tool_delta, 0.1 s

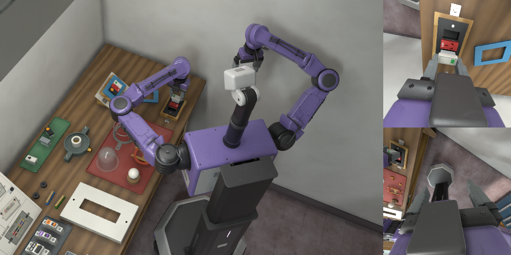R 394 1306 1221, 0 100 0, 96 0 29, 94. L 119 1553 1247, 0 100 0, -93 0 36, 43. Base. Camera 1632, 10 82 56, 99 -12 0

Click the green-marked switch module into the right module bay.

R500500500 L499501502500500500490
